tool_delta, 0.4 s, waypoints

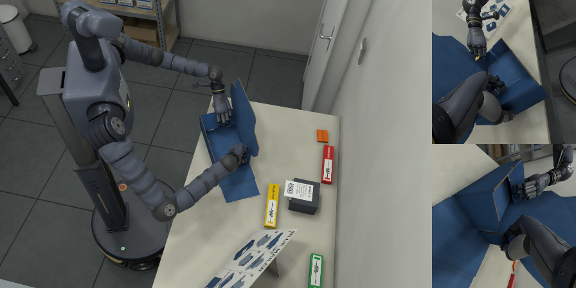R 137 1381 917, 61 78 17, -27 0 96, 0, tips 12 41 121, 17 52 123, 6 45 63, -10 42 56, -22 41 51. L 25 1381 1143, 1 100 -4, -26 4 96, 51, tips 15 -11 124, 21 -75 125, 4 -78 125, -12 -77 121, -28 -76 109. Base. Camera 1437, 1 81 59, 100 -1 0

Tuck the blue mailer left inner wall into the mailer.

R509500508500503499500t509530483i506471482m500500500r500499500l500500500 L499505519495500500478t501481498i500506499m500504499r500501500l500500500 B500500500
